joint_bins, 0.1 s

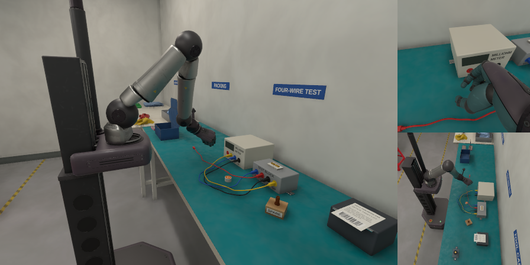R joints 17 46 40 129 31 -47 9, 502 154 94, 29 50 -82, 86 -51 0, 9, tips 15 30 124, 15 65 125, 6 43 74, -10 40 66, -22 39 60. Torso joints 680. Base. Camera 46 -779 444, 38 89 -27, 92 -39 1

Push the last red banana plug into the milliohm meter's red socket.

123 134 129 123 118 134 124 24 128 128 128 128 128 128 128 128 128 128 128 128 128 128 128 128 128 128 128
